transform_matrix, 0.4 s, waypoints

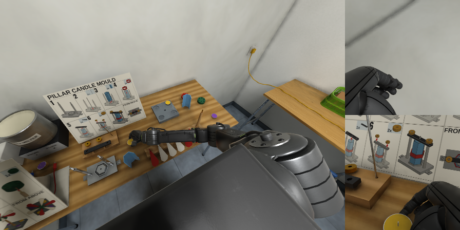R 466 55 25, 0 61 -79, 100 0 0, 19, tips 12 19 104, 13 64 105, 5 37 55, -8 34 50, -18 34 45. L 511 327 523, 91 -37 17, -39 -91 11, 81, tips 13 10 103, 18 -89 104, 3 -89 105, -11 -90 102, -24 -88 86. Base. Head -27 54. Camera 118 -32 654, 53 -27 -81, -46 -89 0
right matrix: 0.001 1.000 0.000 0.466 0.789 -0.001 0.614 0.055 0.614 0.000 -0.789 0.025; gripper: 0.019; thumb: 0.012 0.019 0.104; index: 0.013 0.064 0.105; middle: 0.005 0.037 0.055; ring: -0.008 0.034 0.050; little: -0.018 0.034 0.045
left matrix: -0.115 -0.389 0.914 0.511 0.170 -0.914 -0.368 0.327 0.979 0.113 0.171 0.523; gripper: 0.081; thumb: 0.013 0.010 0.103; index: 0.018 -0.089 0.104; middle: 0.003 -0.089 0.105; ring: -0.011 -0.090 0.102; little: -0.024 -0.088 0.086
base: 0.000 0.000 0.000
head: -0.480 0.935

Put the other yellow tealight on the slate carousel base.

right matrix: 0.181 0.973 0.143 0.482 0.765 -0.231 0.601 -0.027 0.618 0.001 -0.786 0.055; gripper: 0.005; thumb: 0.013 0.027 0.103; index: 0.014 0.057 0.104; middle: 0.005 0.038 0.053; ring: -0.009 0.035 0.049; little: -0.018 0.035 0.044
left matrix: -0.116 -0.389 0.914 0.511 0.169 -0.914 -0.368 0.327 0.979 0.112 0.172 0.524
